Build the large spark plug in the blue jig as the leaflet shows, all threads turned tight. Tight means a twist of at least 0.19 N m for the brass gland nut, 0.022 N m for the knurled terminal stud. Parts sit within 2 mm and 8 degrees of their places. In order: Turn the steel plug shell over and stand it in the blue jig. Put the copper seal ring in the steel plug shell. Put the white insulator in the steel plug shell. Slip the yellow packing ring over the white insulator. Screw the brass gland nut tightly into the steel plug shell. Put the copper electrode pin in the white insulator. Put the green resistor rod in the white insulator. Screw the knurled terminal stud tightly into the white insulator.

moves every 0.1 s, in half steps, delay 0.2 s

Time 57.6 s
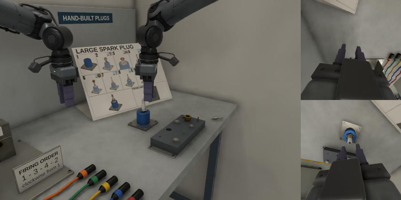C521 R500570437500600500510500600032e553474394 L428571425500600500569500428033e385484365

R572514489500466500500e548474488
R574516487500468500500
R572516489500468500500
R566518488500468500500
R560518490500472500500
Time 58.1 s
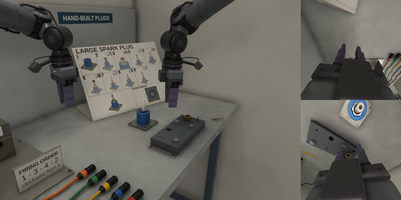C521 R520574433500600500478500598039e566468390 L429571425500600500569500428033e385484365

R548520490500478500500
R535520494500484500500
R518518498500492500500
R506512499500496500500
R502506498
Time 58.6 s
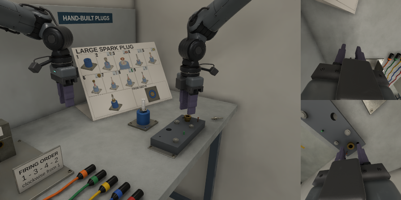C521 R533579431500600500457500590039e573465387 L428571425500600500569500428033e385484365

hold
hold
R500500502
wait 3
R498506500
R498510500
